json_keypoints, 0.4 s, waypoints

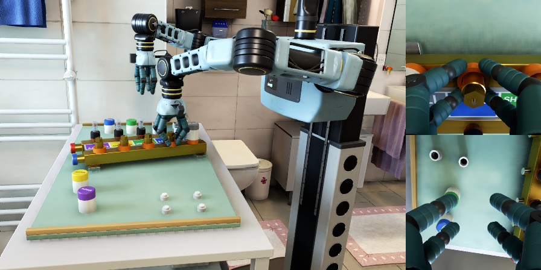R 473 -310 187, 0 0 -100, -1 100 0, 34, tips 18 -25 131, 19 25 131, -19 25 131, -19 -24 131. L 450 -73 73, 1 0 -100, 100 0 1, 11, tips 19 13 130, 19 -14 130, -19 -14 130, -19 15 130. Base. Camera 760 928 432, -36 -88 -31, -93 37 4
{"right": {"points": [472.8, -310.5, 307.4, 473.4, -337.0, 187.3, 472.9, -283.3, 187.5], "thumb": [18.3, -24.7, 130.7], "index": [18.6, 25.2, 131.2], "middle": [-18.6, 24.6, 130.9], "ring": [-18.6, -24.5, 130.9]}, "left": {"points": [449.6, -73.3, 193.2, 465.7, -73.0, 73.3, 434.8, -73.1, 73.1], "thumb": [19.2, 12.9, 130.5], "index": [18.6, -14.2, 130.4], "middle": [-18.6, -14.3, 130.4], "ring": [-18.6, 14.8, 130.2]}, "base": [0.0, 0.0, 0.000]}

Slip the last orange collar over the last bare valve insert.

{"right": {"points": [494.2, -324.3, 292.4, 494.7, -344.6, 172.4, 494.3, -303.6, 172.4], "thumb": [18.3, -21.4, 130.7], "index": [18.6, 19.7, 130.1], "middle": [-18.6, 19.3, 129.8], "ring": [-18.6, -19.2, 129.8]}, "left": {"points": [450.3, -73.1, 193.2, 467.3, -73.0, 73.2, 433.3, -73.1, 73.2], "thumb": [19.2, 15.0, 130.5], "index": [18.6, -16.2, 130.3], "middle": [-18.6, -16.4, 130.4], "ring": [-18.6, 17.0, 130.3]}, "base": [0.0, -0.3, 0.001]}
